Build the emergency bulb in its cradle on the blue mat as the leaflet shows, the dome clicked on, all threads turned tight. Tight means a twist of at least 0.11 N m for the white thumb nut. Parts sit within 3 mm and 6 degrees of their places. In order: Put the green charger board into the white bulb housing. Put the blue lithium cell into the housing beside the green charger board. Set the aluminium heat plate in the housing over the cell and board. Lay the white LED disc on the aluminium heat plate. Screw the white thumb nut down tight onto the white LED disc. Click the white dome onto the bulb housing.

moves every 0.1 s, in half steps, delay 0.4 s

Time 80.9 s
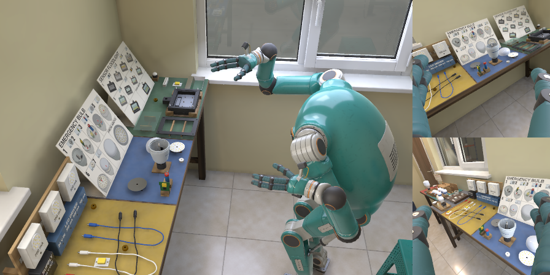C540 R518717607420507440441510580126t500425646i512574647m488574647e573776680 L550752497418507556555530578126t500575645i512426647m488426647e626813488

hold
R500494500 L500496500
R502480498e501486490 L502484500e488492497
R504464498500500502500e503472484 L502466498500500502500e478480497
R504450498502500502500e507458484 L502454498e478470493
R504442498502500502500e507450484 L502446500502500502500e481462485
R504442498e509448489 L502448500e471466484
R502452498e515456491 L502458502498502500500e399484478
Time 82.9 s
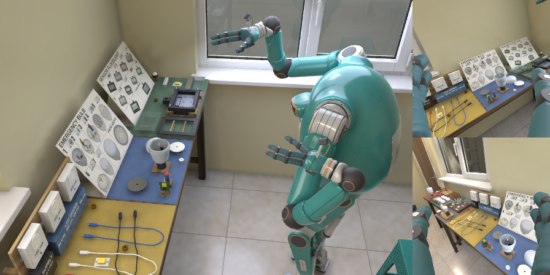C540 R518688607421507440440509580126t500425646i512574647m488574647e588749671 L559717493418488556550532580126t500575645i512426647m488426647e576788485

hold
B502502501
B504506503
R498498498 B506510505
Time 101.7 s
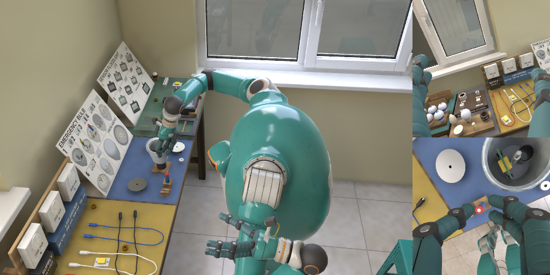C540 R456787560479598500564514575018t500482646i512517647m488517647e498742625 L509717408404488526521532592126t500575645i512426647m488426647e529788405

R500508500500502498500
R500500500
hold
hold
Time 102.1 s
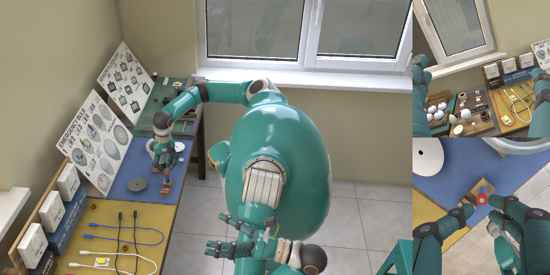C540 R458798556500600500578500562018t500482646i512517647m488517647e495747620 L509717408404488526521532592126t500575645i512426647m488426647e529788405

hold
R498510500t500496500i500504500m500504500
R498522498
R500524498
R500522500t500498499
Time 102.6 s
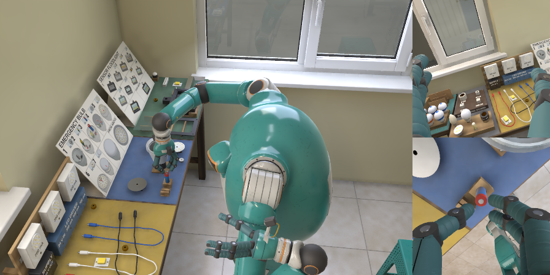C540 R458798556500600500578500562018t500482646i512517647m488517647e495747620 L509717408404488526521532592126t500575645i512426647m488426647e529788405

R500520500
R500518500
hold
hold
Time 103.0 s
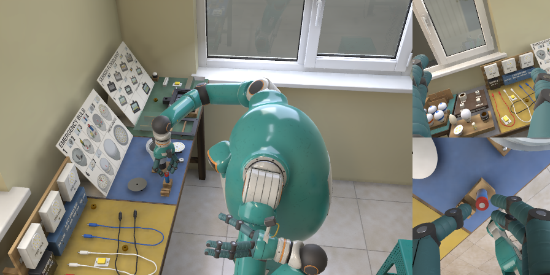C540 R458802555500600500578500562025t500478646i512520647m488521647e496749619 L509717408404488526521532592126t500575645i512426647m488426647e529788405

R500500500
hold
Rt500503500i500495500m500496500
Rt500504500i500494500m500495500
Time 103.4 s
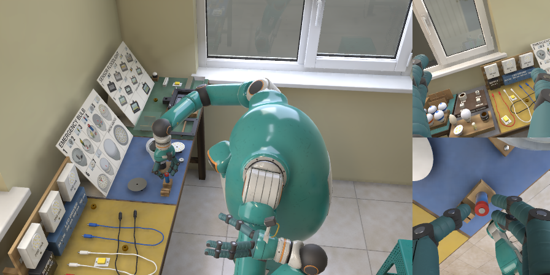C540 R458805555500600500578500562026t500478645i512521647m488521647e496750619 L509717408404488526521532592126t500575645i512426647m488426647e529788405

Rt500504501i500494500m500495500
Rt500504501i500494500m500495500
Rt500505500i500494500m500495500
Rt500506500i500494500m500495500
Rt500501500i500498500m500495500
Ri500499499m500495500
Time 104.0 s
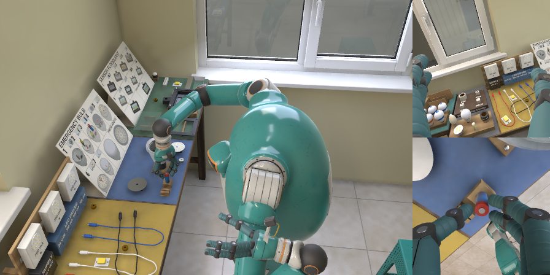C540 R458805555500600500578500562017t500481646i512515647m488516647e496750619 L509717408404488526521532592126t500575645i512426647m488426647e529788405

Rt500503499i500497499m500499500
Rt500507498i500494498m500498499
Rt500510497i500492498m500497498
Rm500496498
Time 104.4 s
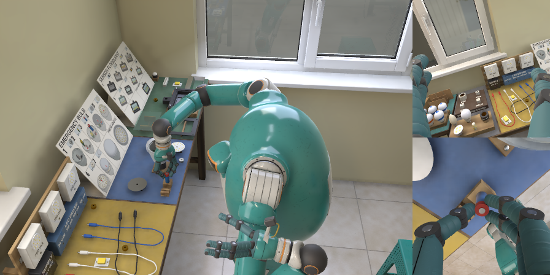C540 R458805555500600500578500562011t500484647i512512648m488511647e496750619 L509717408404488526521532592126t500575645i512426647m488426647e529788405

R500498500t500508497i500492497m500495498
R500484500
R500468500
R498454500498504500500
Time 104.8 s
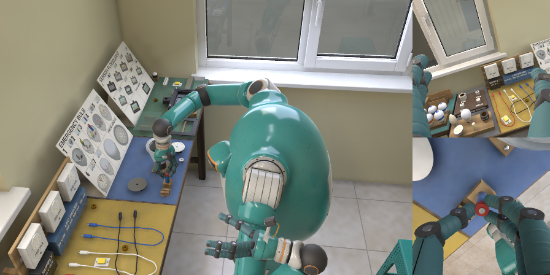C540 R458805555500600500578500562009t500485646i512512648m488510647e496750619 L509717408404488526521532592126t500575645i512426647m488426647e529788405

R500442504498508500500t500508497
R497422512500518500500t500509496i500491496m500494497e489452511
R495408522500528498500t500510496i500490496e489426519
R490404537500536498500e498408530
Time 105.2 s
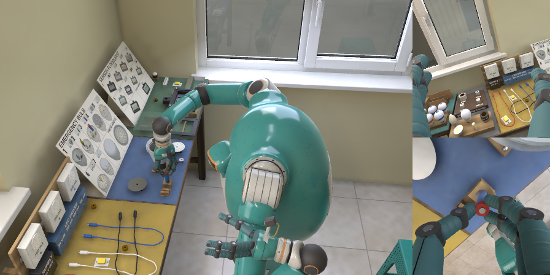C540 R457800555500600500579500562009t500486646i512512648m488510647e495747619 L509717408404488526521532592126t500575645i512426647m488426647e529788405

R485410555500540500500e512420535
R479424575500544500500e528442538
R477440587500542498500
R474462593500536500500
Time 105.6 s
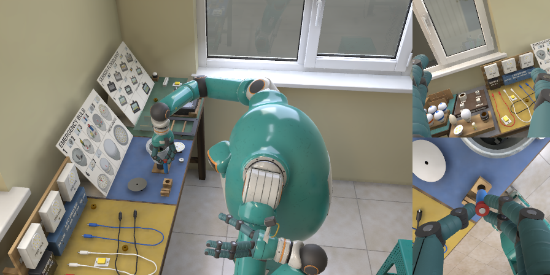C540 R456783559500600500588500548008t500486646i512511647m488510646e494733624 L509717408404488526521532592126t500575645i512426647m488426647e529788405

R477484587500530500500
R482504565500520500500
R490514539500510500500
R495514518
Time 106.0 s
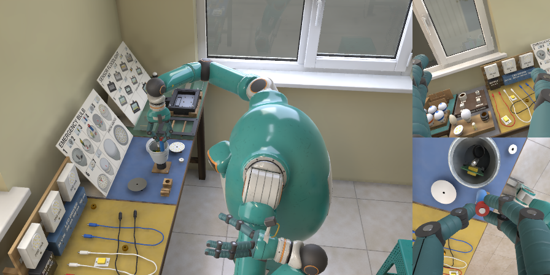C540 R452767576500600500598500519008t500486646i512511647m488510646e501723632 L509717408404488526521532592126t500575645i512426647m488426647e529788405

R498504504502502500500
hold
R500500498
hold
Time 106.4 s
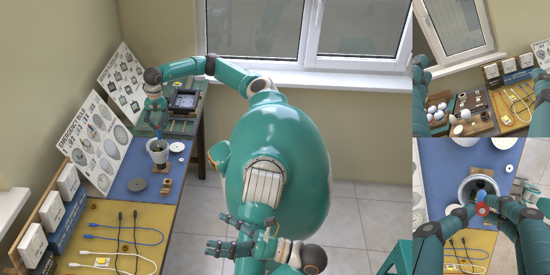C540 R449768588500600499600500506008t500486646i512511647m488510646e505723635 L509717408404488526521532592126t500575645i512426647m488426647e529788405

hold
hold
hold
R495510490508500497500
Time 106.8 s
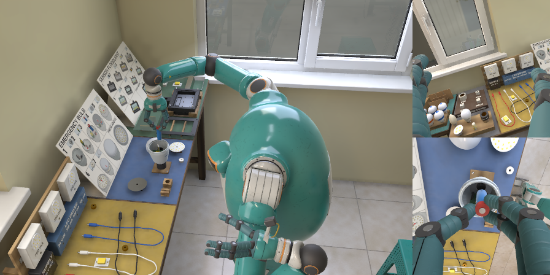C540 R449769588500600500600500505008t500486646i512511647m488510646e505723635 L509717408404488526521532592126t500575645i512426647m488426647e529788405

R491522479516500493500e464498472
R493534484e473494480
R496540498504500498500e494502496
R502540504
R502530502
R502518500
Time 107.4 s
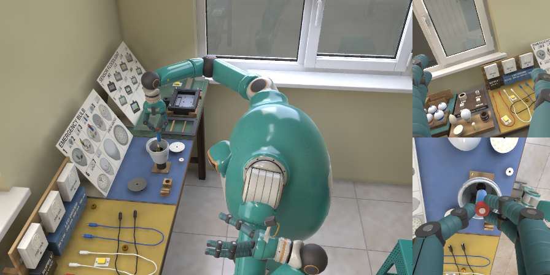C540 R447772585503600507600496505008t500486646i512511647m488510646e500722631 L509717408404488526521532592126t500575645i512426647m488426647e529788405

R500506500
hold
hold
hold
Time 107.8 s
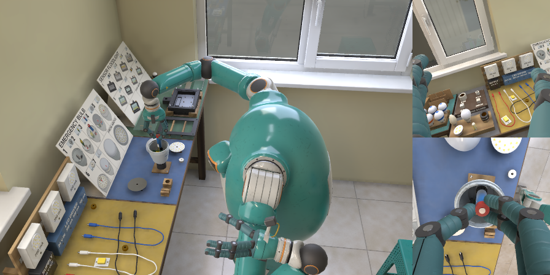C540 R448780586504600508600496505008t500486646i512511647m488510646e500725632 L509717408404488526521532592126t500575645i512426647m488426647e529788405

R500508500
R500516500502500500500
R500518502
R500516502
R502516502
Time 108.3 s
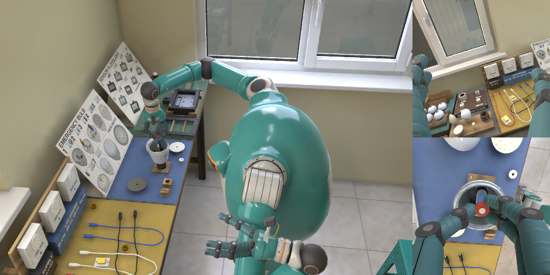C540 R448780586504600508600496505008t500486646i512511647m488510646e500725632 L509717408404488526521532592126t500575645i512426647m488426647e529788405

R502514500
R500508500
hold
hold
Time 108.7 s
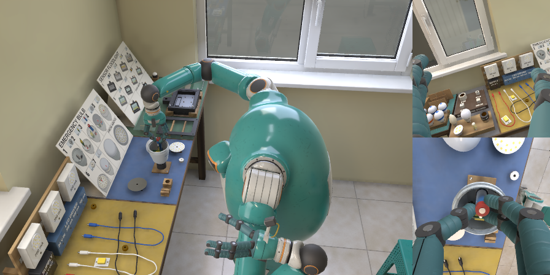C540 R448784586504600509600496505008t500486646i512511647m488510646e501727632 L509717408404488526521532592126t500575645i512426647m488426647e529788405

hold
Rt500505498i500495498m500498499
Rt500501500i500499500m500499500
Rt500498500i500501500m500501500
